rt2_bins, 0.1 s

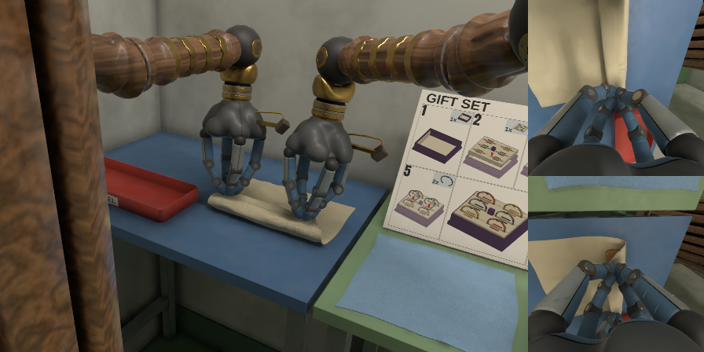R 525 -39 58, -17 4 -98, -71 69 15, 2, tips 0 -12 178, 6 0 182, -2 10 181, -12 1 178. L 522 138 57, -17 -5 -98, -68 -71 15, 0, tips 0 8 180, 12 1 179, 0 -11 179, -10 -1 180. Base. Camera -175 -326 466, 80 44 -41, 50 -86 6

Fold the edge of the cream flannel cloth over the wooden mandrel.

0 129 127 128 128 128 128 255 128 117 134 146 128 138 128 145 138 114 128 137 130 129 128 128 128 128 255 128 142 135 143 128 138 128 113 138 111 128 139 128 128 128
